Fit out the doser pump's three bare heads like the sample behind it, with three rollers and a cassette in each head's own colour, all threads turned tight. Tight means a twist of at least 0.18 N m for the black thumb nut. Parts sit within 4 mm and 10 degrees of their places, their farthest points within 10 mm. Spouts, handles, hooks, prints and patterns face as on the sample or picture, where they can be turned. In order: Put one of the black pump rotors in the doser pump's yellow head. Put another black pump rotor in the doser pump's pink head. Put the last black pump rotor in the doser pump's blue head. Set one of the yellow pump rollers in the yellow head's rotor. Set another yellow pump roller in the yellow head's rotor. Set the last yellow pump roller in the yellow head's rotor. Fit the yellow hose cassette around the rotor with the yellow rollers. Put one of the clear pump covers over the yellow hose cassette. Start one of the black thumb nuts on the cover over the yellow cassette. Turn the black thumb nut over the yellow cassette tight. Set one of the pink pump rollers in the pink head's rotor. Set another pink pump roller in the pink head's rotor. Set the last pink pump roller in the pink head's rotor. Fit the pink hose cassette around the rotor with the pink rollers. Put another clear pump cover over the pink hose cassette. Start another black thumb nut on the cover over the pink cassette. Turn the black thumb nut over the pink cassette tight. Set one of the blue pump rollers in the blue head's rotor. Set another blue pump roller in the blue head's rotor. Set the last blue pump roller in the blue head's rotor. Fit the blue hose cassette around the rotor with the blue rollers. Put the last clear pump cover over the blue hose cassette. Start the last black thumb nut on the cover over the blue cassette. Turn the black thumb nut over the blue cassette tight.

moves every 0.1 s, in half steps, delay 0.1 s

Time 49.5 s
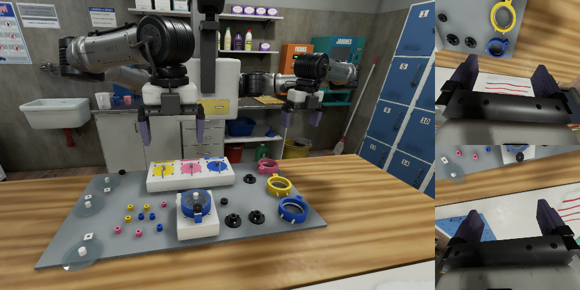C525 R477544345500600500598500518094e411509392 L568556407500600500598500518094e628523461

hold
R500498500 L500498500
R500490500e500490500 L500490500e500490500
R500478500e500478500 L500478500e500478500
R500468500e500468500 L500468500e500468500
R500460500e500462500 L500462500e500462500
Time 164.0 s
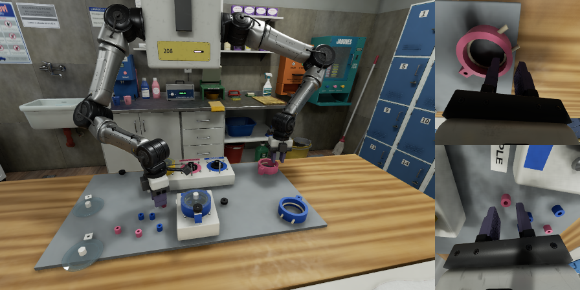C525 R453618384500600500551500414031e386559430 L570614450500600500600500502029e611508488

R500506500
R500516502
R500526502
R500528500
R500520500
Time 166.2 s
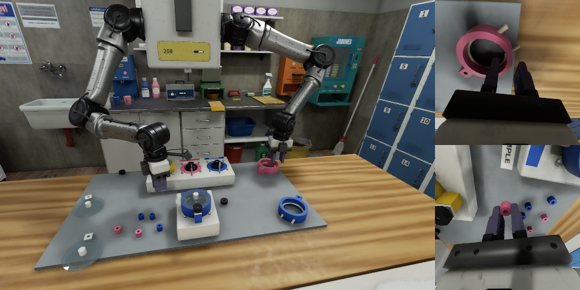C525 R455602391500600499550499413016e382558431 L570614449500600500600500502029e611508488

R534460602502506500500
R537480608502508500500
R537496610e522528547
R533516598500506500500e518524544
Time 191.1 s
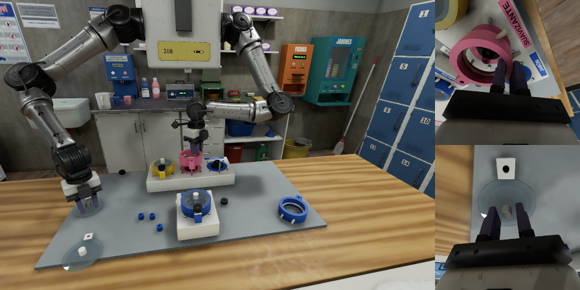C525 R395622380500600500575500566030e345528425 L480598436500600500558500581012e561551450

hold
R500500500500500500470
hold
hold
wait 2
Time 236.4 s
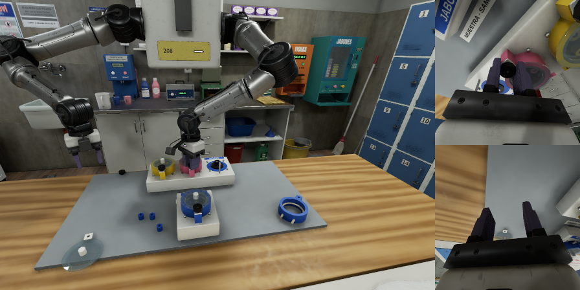C525 R390593403500600500582500558051e326509437 L477602415500600500431500572034e545510411

R502502498 L498496500500500500500
R518504491 L500480500500496500500
R538510479500498500481 L506462501500492500500
R563516465 L516460501500484500500
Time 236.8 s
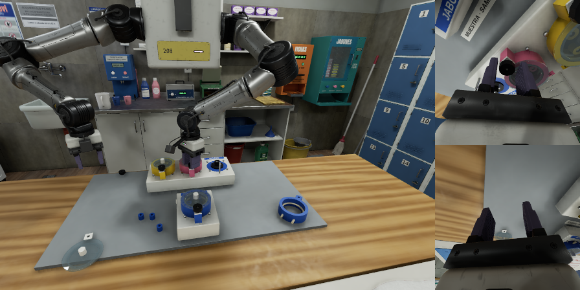C525 R395594400500600500581500559050e329512435 L478597415500600500428500570034e547508411

R582522454500496500500 L524468502500474500500
R591524449 L527478507500464500500
R593526450500496500500e576552439 L531484508500460500516
R593526450 L533488508500460500500e536496513
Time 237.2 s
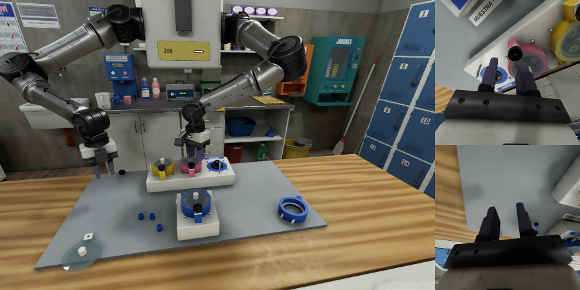C525 R411599391500600501580500560032e342524424 L483592416500600500415500552034e554506413

R593528450500496500500 L531490508500460500500e536500515
R592530452500496500500 L531492508500460500500e538502517
R590532451498496500500 L533494508500460500500
R591532449498496500500 L533494508500460500500
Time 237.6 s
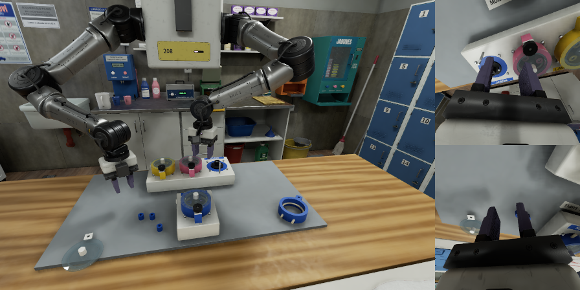C525 R430605381500600500578500562032e360532413 L490590418500600500403500526050e562506416

R591534449500496500500 L531496508500460500500
R586538453500496500500 L531496508500460500500
R575542459 L533498506500460500500
R552542473 L533498508500460500500
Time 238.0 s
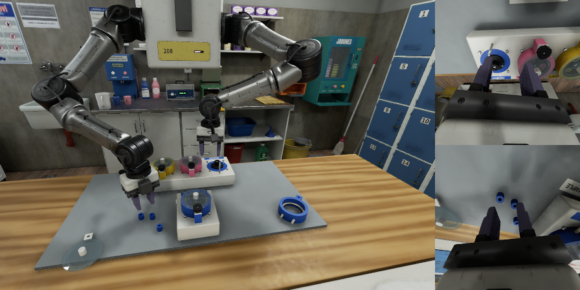C525 R448613371500600501577500564032e381539407 L496590419500600500400500497050e570508421

R527536487 L531498508500460500500
R507522495 L529498507500462500500
L531500508500462500500
L533500508500460500500
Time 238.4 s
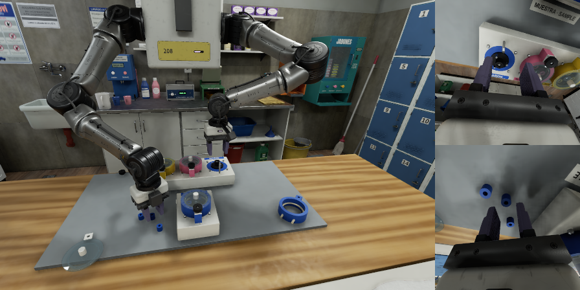C525 R452618369500600500577500564032e387541407 L503589421500600500405500469050e577509427

L533500508500460500500
L531498508500460500500
L531500506500460500500
L533500506500460500500
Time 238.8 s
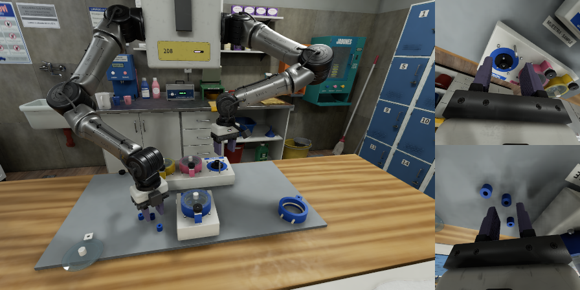C525 R452618369500600500577500564032e387541407 L510589422500600500420500440050e584511434

L533500508500460500500
L533500508500460500500
L531502508500460500500
L531502508500460500500
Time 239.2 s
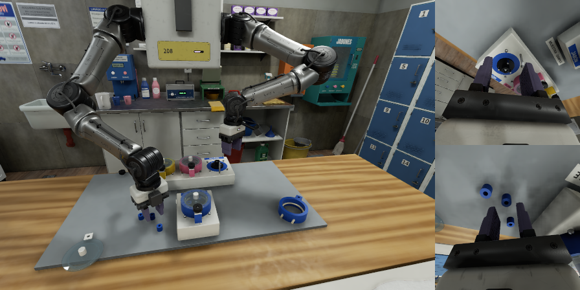C525 R452618369500600500577500564032e387541407 L516589424500600500438500421050e590511441

L531500508500460500500
L533500506500460500500
L533502506500460500500e523494529
L531502508500460500500
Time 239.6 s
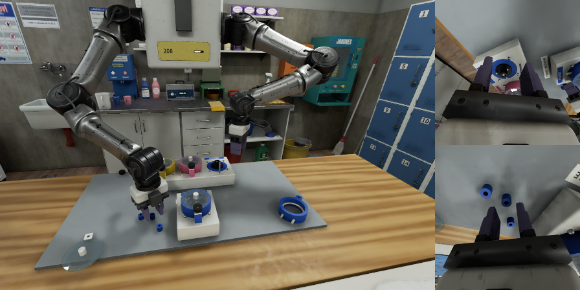C525 R452618369500600500577500564032e387541407 L523589425500600500463500407050e595511448

L531502508500460500500
L533502508502460500500
L533502508500460500500
L533502506500460500500
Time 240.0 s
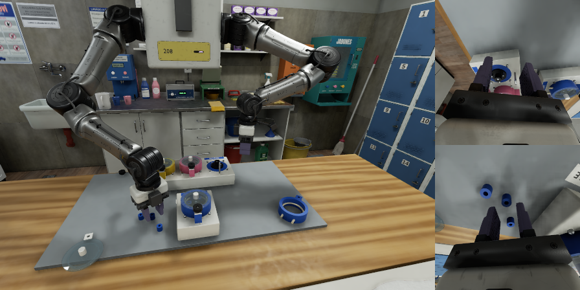C525 R452618369500600500577500564032e386541407 L531590427500600500495500400050e600511455

L531502508500460500500
L531502508500460498500
L533502508500460498500
L533502508500460500500
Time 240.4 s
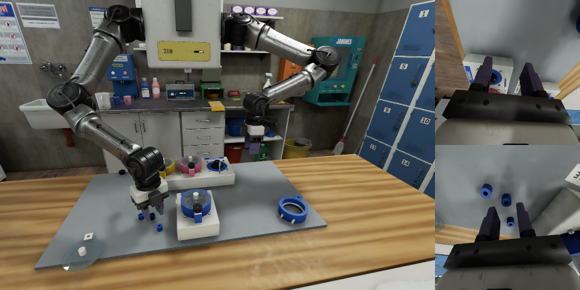C525 R452618369500600500577500564032e386541407 L537590428500600500521500402050e603510461

L533502506500460500500
L531504508500462500500
L531504508500462500500
L531502508500460500500
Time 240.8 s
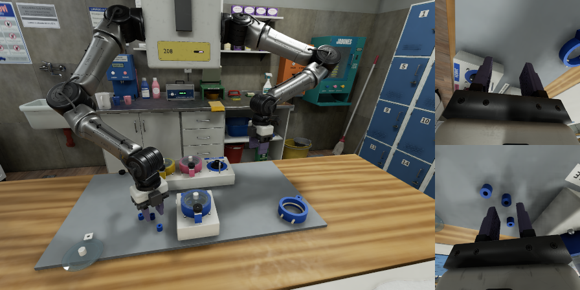C525 R452618369500600500577500564032e386541407 L543591430500600500547500412050e606509468

L533502508500460500500
L533504506500460500500
L533504506500460500500e512486525
L531504508500460500500
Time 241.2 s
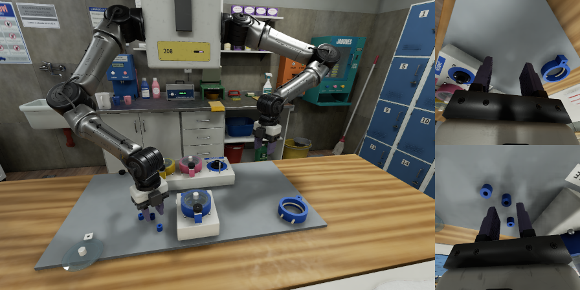C525 R452618369500600500577500564032e386541407 L550592432500600500571500429050e609507474

L531502508500460500500
L531504508500460500500
L533504508500460500500
L531504506500462500500
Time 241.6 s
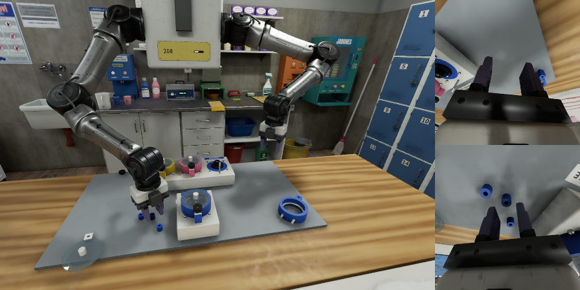C525 R452618369500600500577500564032e387541407 L557592433500600500588500453050e611505479

L531502508500462500500
L524502504500470500500
L518504503500480500500
L508504501500490500500
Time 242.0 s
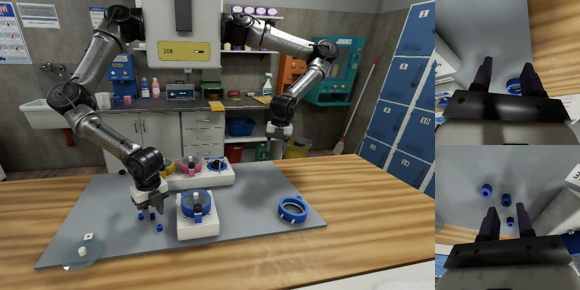C525 R452618369500600500577500564032e387541407 L562593434500600500597500474050e612504483

hold
hold
R500510500500498500500
R500520500
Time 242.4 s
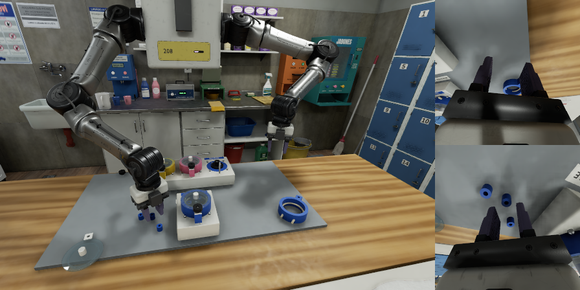C525 R452618369500600500576500565032e387541407 L562593434500600500597500475050e612504483

R502528502
R502526502
R500518500
hold
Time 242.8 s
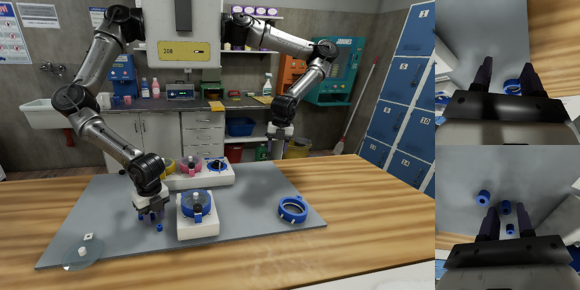C525 R452623369500600500576500565032e389543409 L562593434500600500597500475050e612504483

hold
R500500500500500500469
hold
hold
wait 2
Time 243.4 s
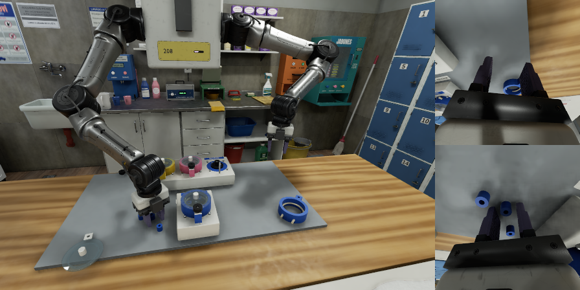C525 R452624369500600500576500565024e389543409 L562593434500600500597500474050e612504483

hold
hold
hold
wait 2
R502478502
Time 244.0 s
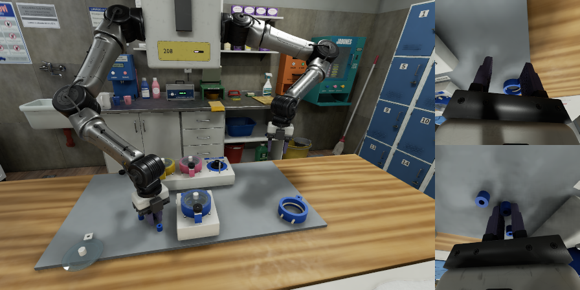C525 R452624369500600500576500565016e389543409 L562593434500600500597500474050e612504483

R507454507
R521432520500498500500e480478486
R539426540500494500500e488480486
R556432559500492500500e504488489
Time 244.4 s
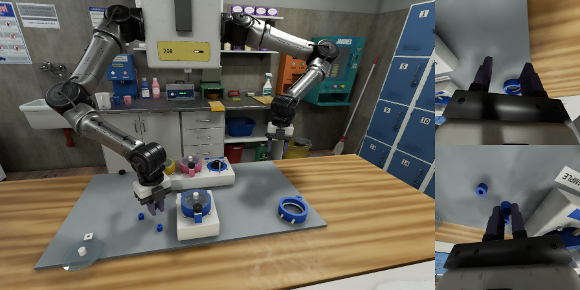C525 R456611373500600500575500566016e386539406 L562593434500600500597500474050e612504483

R566444571500492500500
R573454578502490500500
R577462579502490500500
R577468579500490500500
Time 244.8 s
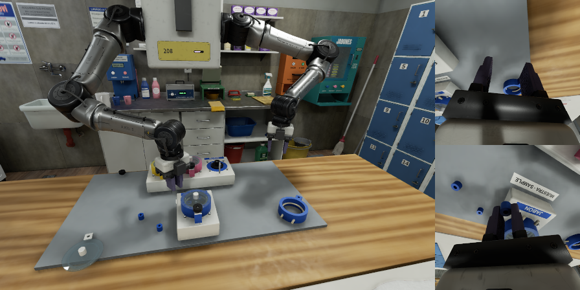C525 R473600391500600500570500572016e392540406 L562593434500600500597500475050e612504483

R577474581500490500500
R576478583500488500500
R578482583500488500500e572512507
R580484584500490500500
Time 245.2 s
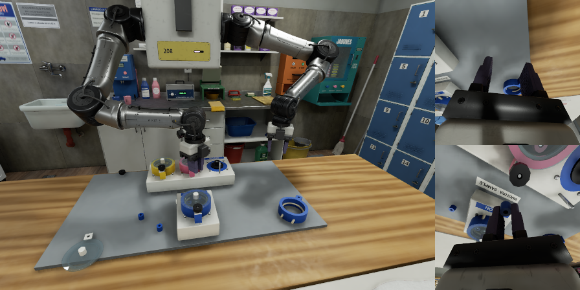C525 R489596408500600500564501577016e405543407 L562593434500600500597500475050e612504483

R580488584502490500500
R578496583502490500500
R573506576500490500500
R556518559500492498500
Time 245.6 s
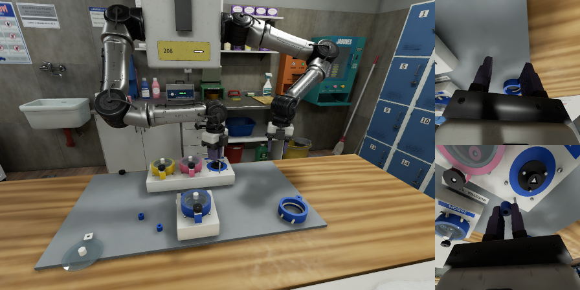C525 R503595423499600500559500581016e422547412 L562593434500600500597500475050e612504483

R536528537500494498500
R515534517
R503534505
R500520500
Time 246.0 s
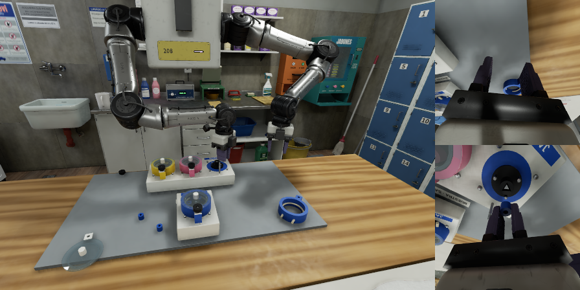C525 R508601428500600500557500582016e427549416 L562593434500600500597500474050e612504483

hold
R500500500
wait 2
R500506498
R501510496
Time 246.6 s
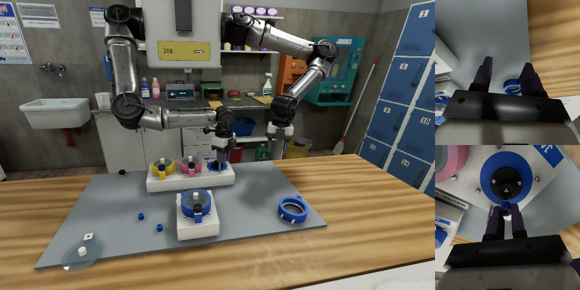C525 R508602428500600500557500582016e427550417 L562593434500600500597500474050e612504483

R500514498
R500514500
R500516500
R500518500
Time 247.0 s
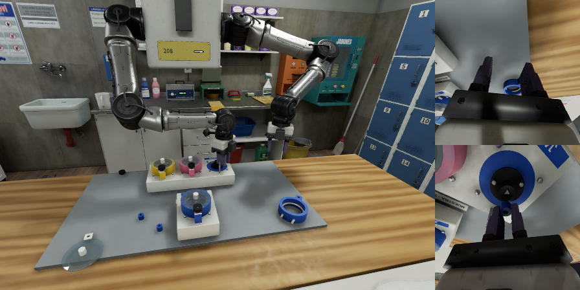C525 R508605428500600500557500582016e427550417 L562593434500600500597500475050e612504483

R500520500
R500520500e504500501
R500514500
hold
